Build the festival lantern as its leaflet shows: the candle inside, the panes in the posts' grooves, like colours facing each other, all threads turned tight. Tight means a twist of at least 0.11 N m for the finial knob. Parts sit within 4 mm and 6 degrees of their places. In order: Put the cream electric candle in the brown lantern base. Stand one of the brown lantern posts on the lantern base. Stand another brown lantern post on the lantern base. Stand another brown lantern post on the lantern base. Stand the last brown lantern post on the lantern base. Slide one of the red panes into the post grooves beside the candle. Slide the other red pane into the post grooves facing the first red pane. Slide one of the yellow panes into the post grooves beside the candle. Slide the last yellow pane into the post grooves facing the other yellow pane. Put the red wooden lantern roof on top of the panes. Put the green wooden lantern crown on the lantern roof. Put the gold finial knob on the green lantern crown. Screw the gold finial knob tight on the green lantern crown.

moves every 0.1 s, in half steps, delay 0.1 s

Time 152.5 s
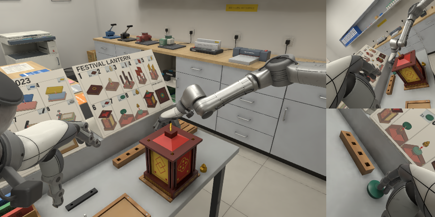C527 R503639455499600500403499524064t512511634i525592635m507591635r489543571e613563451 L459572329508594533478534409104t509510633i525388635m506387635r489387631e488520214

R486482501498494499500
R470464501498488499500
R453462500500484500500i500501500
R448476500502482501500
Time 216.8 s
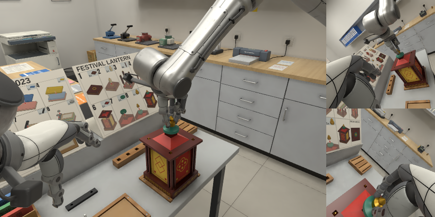C527 R504587399500600500558500582016t516534634i526565635m507567635r489546560e563487385 L459572329508594533478534409104t509510633i525388635m506387635r489387631e488520214

R503498500500520500500t501521492
Rt501521492i498491496
Rt501522492i498491497
Rt501523492m499487495
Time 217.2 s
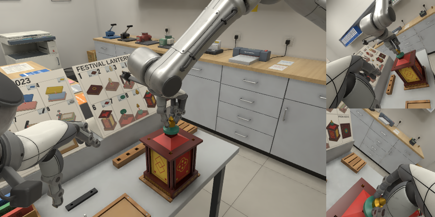C527 R504587399500600500564500577016t516534634i526565635m507568635r489546560e562489385 L459572329508594533478534409104t509510633i525388635m506387635r489387631e488520214

Rt501521492i498492497m499489495
Rt500509498i499497499m500495498
Rt500499500i500500499m501500500
Ri500501500
Ri500501500m500501500
Rt500500499i500501500
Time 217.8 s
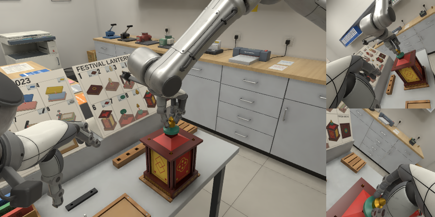C527 R504587399500600500565500576021t515531634i527566635m508569635r489546560e562489385 L459572329508594533478534409104t509510633i525388635m506387635r489387631e488520214

Rt500499500i500502500m500502500
Rt499495500i500508500m500506500r500499502
Rt498491500i499511501m500509500r500499506
Rt498489500i499513501m500511500r500499506
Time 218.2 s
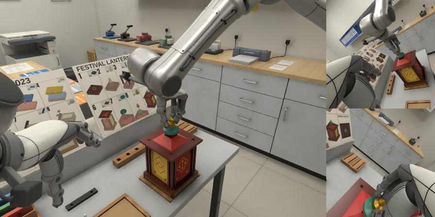C527 R504587399500600500565500576029t515528634i527571635m507574635r489546561e562489385 L459572329508594533478534409104t509510633i525388635m506387635r489387631e488520214

Rt498489500i499512500m500511500r500499506
Rt498490500i500511500m499510500r500499505
Rt499494500i500507500r500499504
Rr500499503
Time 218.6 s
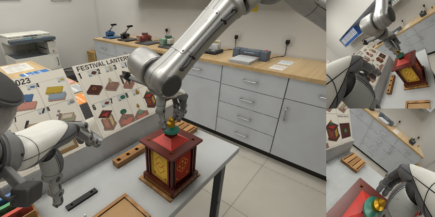C527 R504587399500600500565500576057t513514634i526587635m507587635r489544569e562489385 L459572329508594533478534409104t509510633i525388635m506387635r489387631e488520214

hold
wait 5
R504496501
R504476501e504492493
R504452501
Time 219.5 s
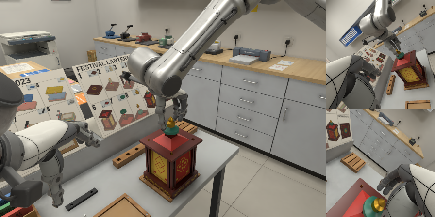C527 R505587399501600500565500576060t512513634i526589636m506589635r489543571e563487384 L459572329508594533478534409104t509510633i525388635m506387635r489387631e488520214

R512440502
R522444505500496500500
R536454510500486500500
R547466513500474500500
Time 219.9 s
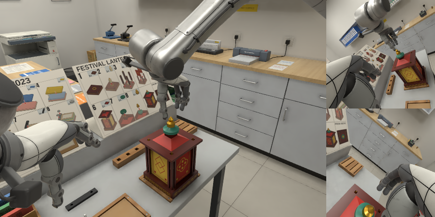C527 R507575400500600500563500578060t512513634i526589636m506589635r489543571e570479385 L459572329508594533478534409104t509510633i525388635m506387635r489387631e488520214

R558468518500468500500
R567470520500466500500e568448521
R567472520500468500500e568454521
R561476518500470500500e563462522
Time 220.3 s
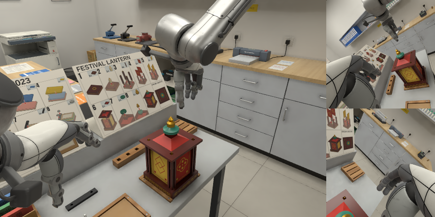C527 R520569404500600500542500591060t512513634i526589636m506589635r489543571e585467390 L459572329508594533478534409104t509510633i525388635m506387635r489387631e487520214

R548480514500476500500
R535486511500484500500
R520492507498492499500
hold
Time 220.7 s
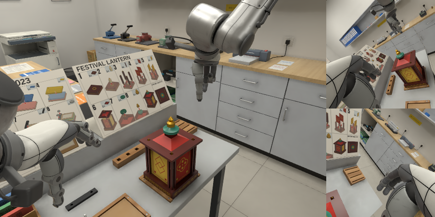C527 R529565407500600500527500596060t512513634i526589636m506589635r489543571e595463393 L459572329508594533478534409104t509510633i525388635m506387635r489387631e487520214

hold
hold
hold
hold
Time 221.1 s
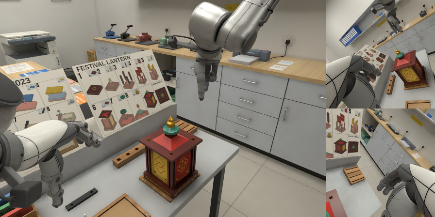C527 R529565407500600500527500596060t512513634i526589636m506589635r489543571e595463393 L459572329508594533478534409104t509510633i525388635m506387635r489387631e487520214

hold
hold
hold
hold
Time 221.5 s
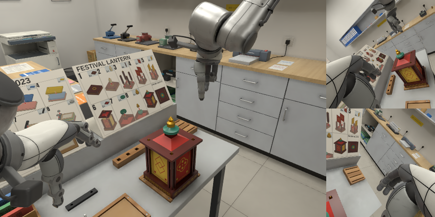C527 R529565407500600500527500596060t512513634i526589636m506589635r489543571e595463393 L459572329508594533478534409104t509510633i525388635m506387635r489387631e487520214

hold
hold
hold
hold
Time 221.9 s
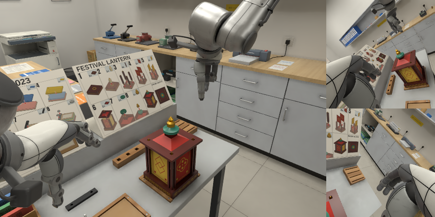C527 R529565407500600500527500596060t512513634i526589636m506589635r489543571e595463393 L459572329508594533478534409104t509510633i525388635m506387635r489387631e487520214

done
